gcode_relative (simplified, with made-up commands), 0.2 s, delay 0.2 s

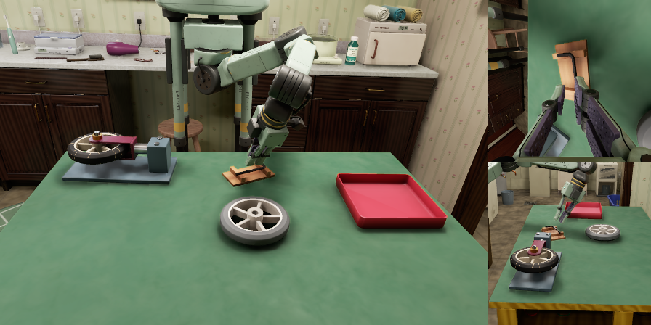R 702 91 77, -45 -19 -87, 85 20 -49, 14. Base. Camera 1481 -32 486, -87 11 -48, 10 99 4

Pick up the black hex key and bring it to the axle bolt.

G91 G1 X0.2 Y0.1 Z-0.6 A0.1 B0.0 C0.3 S14.5
